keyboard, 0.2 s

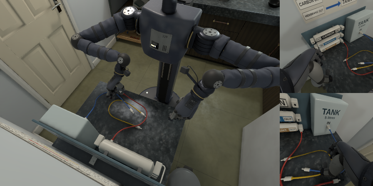R -155 733 469, 21 93 -29, -91 8 -41, 20, tips 17 23 106, 17 71 108, 6 44 74, -10 40 66, -21 39 59. L 125 607 306, -29 92 24, 52 -6 85, 20, tips 17 -22 107, 17 -71 107, 7 -44 74, -10 -40 66, -21 -39 60. Base. Camera 855, -3 83 56, 100 4 0

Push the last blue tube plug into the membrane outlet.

R> d28 f28 s9 k1 q8 j2 L> d23 f4 s1 k1 e10 j1
